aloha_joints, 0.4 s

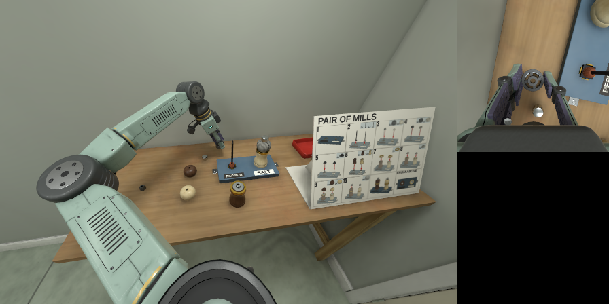R joints -51 99 78 93 68 83 -147, 772 -61 928, 7 -37 -93, -98 -21 0, 35. Torso joints 602. Base. Head -9 41. Camera 240 -13 1339, 74 -12 -66, -16 -99 0
[-0.882, 1.723, 1.367, 1.629, 1.190, 1.441, -2.566, 0.29, 0.602, 0.000, 0.000, 0.000, -0.160, 0.721]

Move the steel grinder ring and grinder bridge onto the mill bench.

[-0.893, 1.677, 1.428, 1.657, 1.254, 1.370, -2.609, 0.22, 0.602, 0.000, 0.000, 0.000, -0.159, 0.720]
